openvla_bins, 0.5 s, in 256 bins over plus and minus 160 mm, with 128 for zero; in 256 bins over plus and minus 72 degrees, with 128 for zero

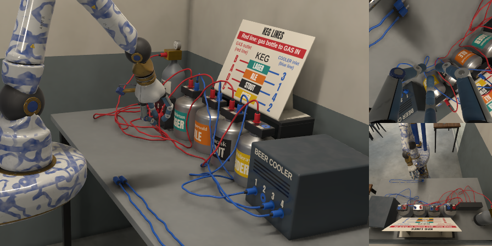R -85 -17 1495, 18 73 66, 58 -62 53, 23, tips 0 -19 146, 17 10 147, -17 9 147. Base. Camera 1478, 6 -94 -33

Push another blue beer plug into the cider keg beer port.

71 203 141 123 132 178 40 128 128 128 128 128 128 128 128 128 128 128 128
